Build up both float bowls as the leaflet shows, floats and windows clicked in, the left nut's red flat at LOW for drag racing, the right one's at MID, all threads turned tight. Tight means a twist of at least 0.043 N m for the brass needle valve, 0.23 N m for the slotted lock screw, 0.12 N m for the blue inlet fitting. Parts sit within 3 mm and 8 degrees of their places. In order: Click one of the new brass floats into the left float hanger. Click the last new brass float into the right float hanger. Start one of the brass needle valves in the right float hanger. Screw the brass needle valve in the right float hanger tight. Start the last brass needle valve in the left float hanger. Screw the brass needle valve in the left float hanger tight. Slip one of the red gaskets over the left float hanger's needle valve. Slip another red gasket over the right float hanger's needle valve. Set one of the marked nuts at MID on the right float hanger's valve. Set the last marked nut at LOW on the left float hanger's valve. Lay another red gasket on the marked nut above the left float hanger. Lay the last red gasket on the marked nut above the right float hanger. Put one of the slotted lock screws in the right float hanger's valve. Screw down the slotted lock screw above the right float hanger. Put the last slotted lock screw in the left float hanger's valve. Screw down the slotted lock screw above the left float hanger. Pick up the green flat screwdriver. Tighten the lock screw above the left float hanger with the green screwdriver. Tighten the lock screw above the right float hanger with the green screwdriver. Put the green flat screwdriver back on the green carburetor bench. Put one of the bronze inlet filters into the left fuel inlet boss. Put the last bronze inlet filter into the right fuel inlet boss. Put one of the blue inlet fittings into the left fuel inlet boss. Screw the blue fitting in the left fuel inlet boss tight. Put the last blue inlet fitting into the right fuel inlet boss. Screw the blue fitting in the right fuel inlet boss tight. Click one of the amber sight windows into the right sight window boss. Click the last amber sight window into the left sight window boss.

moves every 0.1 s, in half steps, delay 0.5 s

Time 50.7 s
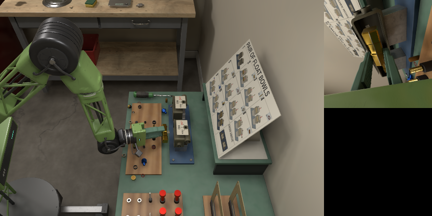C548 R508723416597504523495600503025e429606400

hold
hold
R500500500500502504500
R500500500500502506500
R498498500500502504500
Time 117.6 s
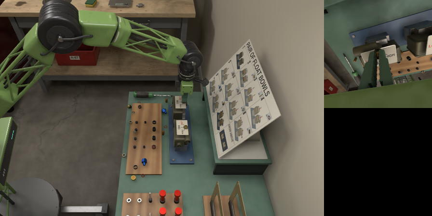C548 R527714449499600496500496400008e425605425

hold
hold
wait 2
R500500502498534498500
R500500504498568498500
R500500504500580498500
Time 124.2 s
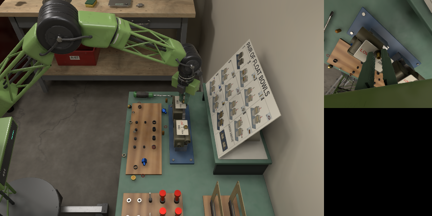C548 R526716449500600499587500450016e424604424

R500500500500422500500
R500502500500420500500
R500500500500420500500
R500498500500422500500
R500500500500422502500
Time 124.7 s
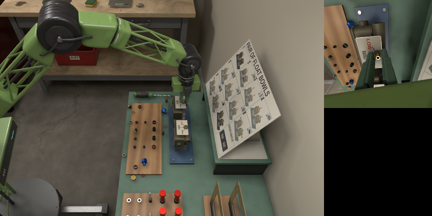C548 R526716449500600499597500524016e424605424

R500500500500422502500
R500502500500422500500
R500500500500420500500
R500498500500420500500
R500500500500422500500
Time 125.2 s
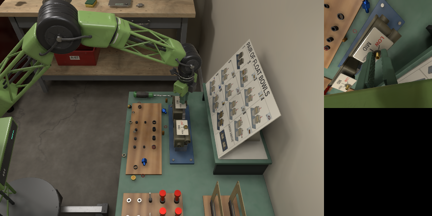C548 R526716449500600499553500585016e424604424

R500500500500422500500
R500500500500422502500
R500500500500422502500
R500500500500420500500
R500500500500420500500
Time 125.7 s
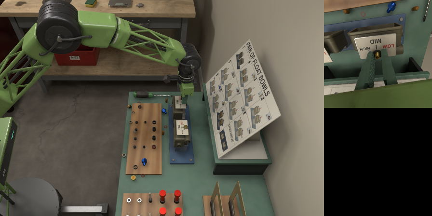C548 R526716449500600499479501598016e424604424

R500500500500422500500
R500500500500422500500
R500500500500422500500
R500500500500422500500
R500500500500420500500
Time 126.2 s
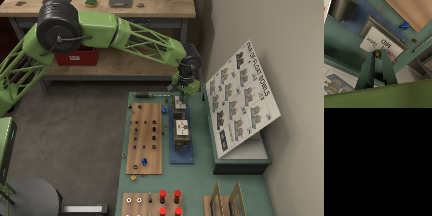C548 R526716449500600499417500556016e424605424

R500500500500420500500
R500500500500422502500
R500500500500422502500
R500500500500422500500
R500500500500422500500
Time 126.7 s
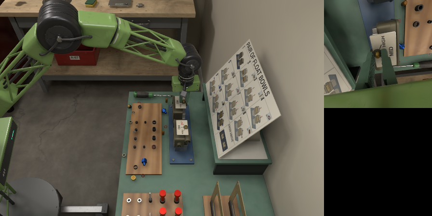C548 R526716449500600499400500491016e424604424

R500500500500420500500
R500500500500420500500
R500500500500422500500
R500500500500446500500
R500500500500478500500
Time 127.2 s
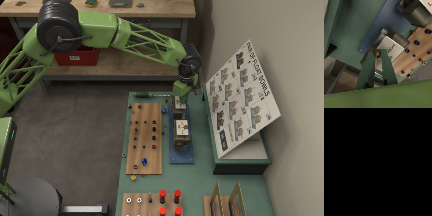C548 R526716449500600499440499420016e424605424

hold
R500500500500502500484
hold
hold
hold
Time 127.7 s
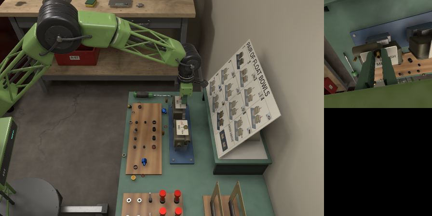C548 R526716449500600499503499400016e424604424

hold
R500498502500524500500
R500498502500556500500
R500498502500574500500
R500498502500578500500
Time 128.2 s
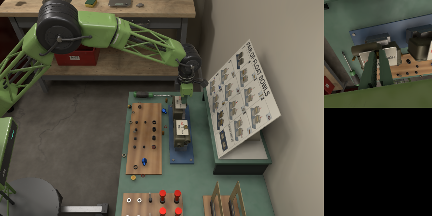C548 R526716449500600499507499400008e424604424

R500498502500580498500
R500498502500580498500
R500498502500578500500
R500498502500578500500
R500498502500580498500
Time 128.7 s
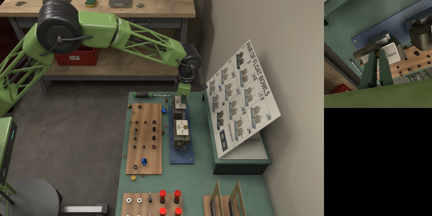C548 R526716449500600499479499402008e424605424

R500498502500580498500
R500498502500580500500
R500498502500580500500
R500498500500578500500
R500498502500578500500
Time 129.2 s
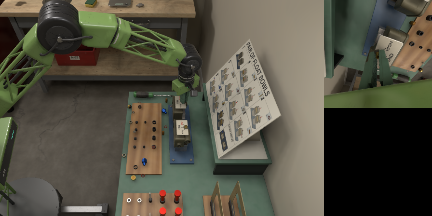C548 R526716449500600499414499449008e424605424

R498498502500580498500
R498498502500580498500
R498498500500578500500
R498498500500578500500
R498498502500578500500
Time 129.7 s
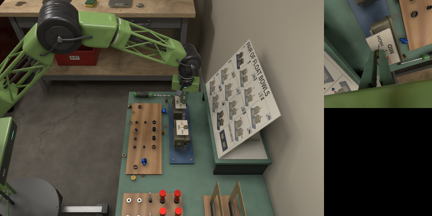C548 R527716449500600499403500522008e425605424

R498498502500578500500
R498498502500578500500
R498498502500578498500
R498498502500580498500
R498498502500580500500
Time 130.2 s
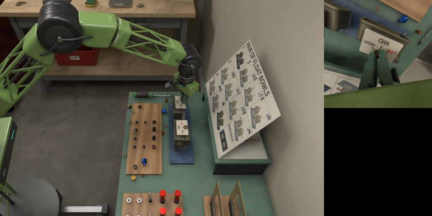C548 R527716449500600499445501583008e424605424

R498498502500578500500
R498498502500578500500
R498498502502578500500
R498498502500578498500
R498498502500578500500
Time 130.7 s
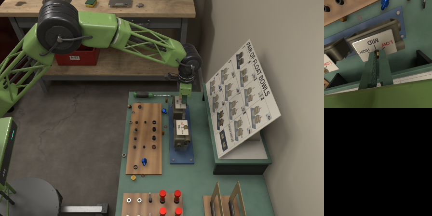C548 R527716449500600499517501598008e424605424

R498498504500578500500
R498498504500580500500
R498498504500580500500
R498498502500578498500
R500498504500574498500
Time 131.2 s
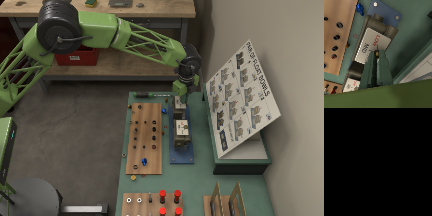C548 R527716448500600499580500560008e424605424

R500498504502548500500
hold
hold
R500498504500534500500
R500498504500568500500
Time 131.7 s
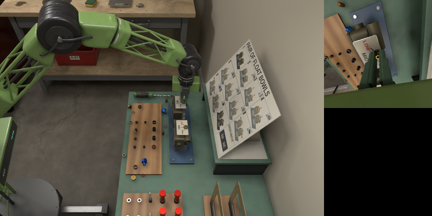C548 R526716448500600499599500488008e424605424

R500498504500578498500
R500498504500578498500
R500498504502576498500
R500496502502550500500
R500496502500518500500
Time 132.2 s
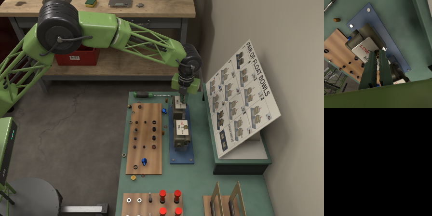C548 R526716448500600499591500457008e425605424

hold
hold
R500500500500500500500
hold
hold
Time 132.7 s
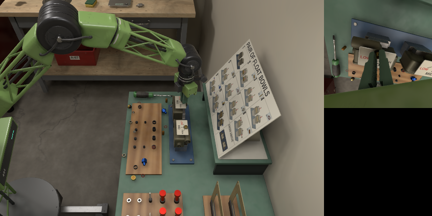C548 R526716449500600499545500411008e424605424

hold
R500500500500500500510
R500500500500500500508
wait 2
R500500500500492500500
R500500502500464500500
R500498502500436500500
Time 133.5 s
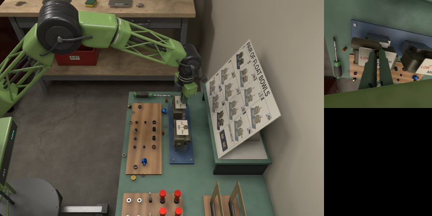C548 R526716449500600499544499410009e425605424

R500498502500424500500
R500500500500422500500
R500500500500422500500
R500500500500422502500
R500500500500422502500
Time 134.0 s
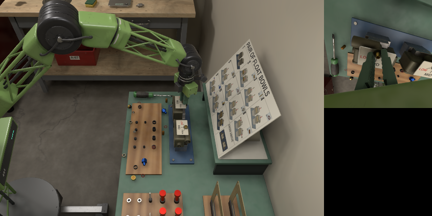C548 R526716449500600499555499416016e424605424

R500500500500422500500
R500498500502424500500
R500500500500424500500
R500502498500422500500
R500500500500422502500
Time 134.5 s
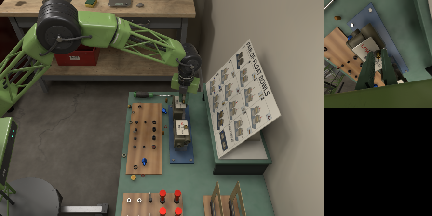C548 R526716449500600499597500476016e424605424

R500500500500422502500
R500502502500422500500
R500498500500424500500
R500498500500424500500
R500502500500422500500
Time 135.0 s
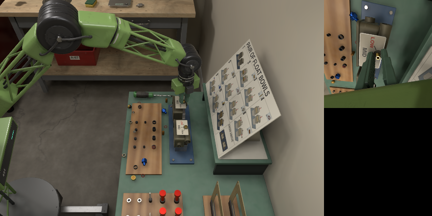C548 R526716449500600499587500549016e424604424

R500500500500422502500
R500500500500422502500
R500500500500422500500
R500498500500422500500
R500500500500424500500
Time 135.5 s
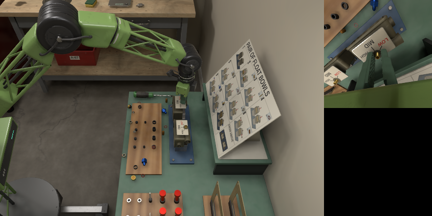C548 R526716449500600499538501593016e424604424

R500502500500424500500
R500498500500422500500
R500500500500422500500
R500500500500422502500
R500500500500422502500
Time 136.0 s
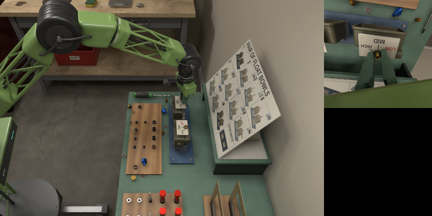C548 R526716449500600499456501590016e424605424

R500502500500422500500
R500500500500424500500
R500498500500424500500
R500500500500422500500
R500500500500422500500
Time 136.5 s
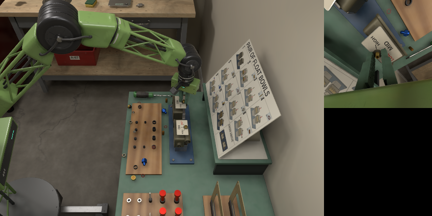C548 R526716449500600499407500536016e424605424

R500500500500422500500
R500500500500422500500
R500500500500424500500
R500500500500424502500
R500500500500422502500
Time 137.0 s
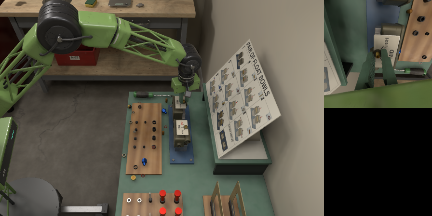C548 R526716449500600499405500470016e424605424

R500500500500422500500
R500500500500430500500
R500500500500460500500
R500500500500488500500
hold
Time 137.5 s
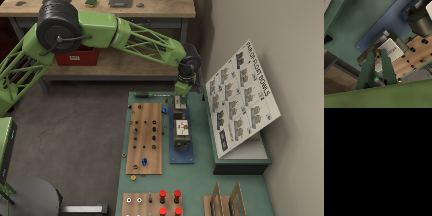C548 R526716449500600499458499409016e424605424

R500500500500500500484
hold
hold
hold
hold
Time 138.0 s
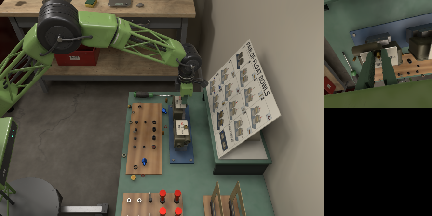C548 R526716449500600499505499400016e424605424

hold
R500498502500508500500
R500498502500536500500
R500498502500566500500
R500498502500578498500
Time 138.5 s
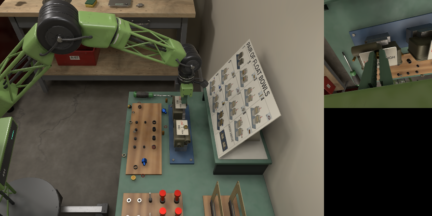C548 R526716449500600499505499400008e424605424

R500498502500578498500
R500498502500578500500
R500498502500580500500
R500498500500580498500
R500498500500580498500
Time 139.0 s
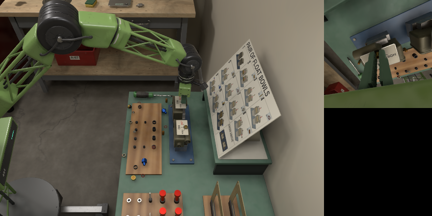C548 R526716449499600499479499402008e425605424

R500498500500580500500
R500498500500578500500
R500498500500578500500
R500498500500578500500
R500498500500578500500
